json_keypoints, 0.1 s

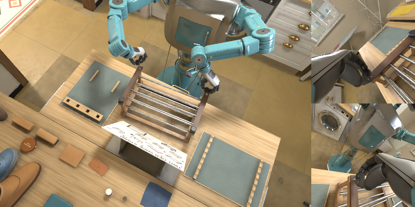R 475 -199 251, 0 0 -100, -82 57 -1, 22, tips 15 29 124, 24 65 125, 6 66 125. L 475 203 251, 1 0 -100, -9 -100 0, 23, tips 15 -27 124, 23 -66 126, 6 -65 126. Base. Camera 1130 138 1271, -41 -13 -90, -40 92 5
{"right": {"points": [474.7, -198.2, 371.2, 492.3, -210.8, 251.4, 457.9, -186.7, 251.1], "thumb": [15.4, 28.6, 123.8], "index": [23.7, 65.0, 125.0], "middle": [5.8, 66.2, 125.1]}, "left": {"points": [473.5, 203.0, 370.6, 472.9, 181.1, 250.6, 476.7, 224.3, 250.6], "thumb": [15.1, -26.9, 124.3], "index": [23.4, -65.6, 125.6], "middle": [6.0, -65.2, 125.5]}, "base": [0.0, 0.0, 0.000]}

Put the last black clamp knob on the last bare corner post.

{"right": {"points": [476.5, -200.6, 370.4, 488.0, -208.6, 250.4, 465.6, -192.9, 250.3], "thumb": [16.4, 45.5, 118.3], "index": [22.4, 56.3, 122.6], "middle": [5.7, 56.6, 121.8]}, "left": {"points": [475.3, 200.9, 370.5, 475.0, 187.0, 250.5, 477.5, 215.3, 250.6], "thumb": [15.4, -35.1, 122.3], "index": [22.6, -60.2, 124.2], "middle": [6.0, -61.8, 124.4]}, "base": [-7.8, 6.1, 0.017]}
